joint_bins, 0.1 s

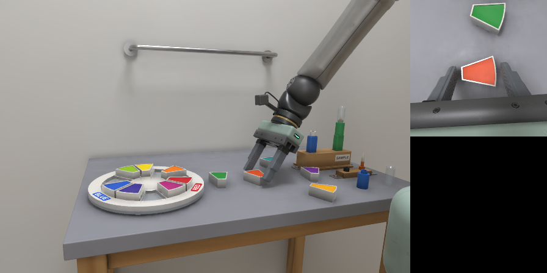R joints 24 51 33 111 14 29 69, 497 139 806, -8 53 -85, 99 14 -1, 64. Torso joints 521. Camera -70 452 1009, 94 -30 -19, -30 -95 2

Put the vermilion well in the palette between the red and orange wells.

128 128 128 128 128 128 128 42 128
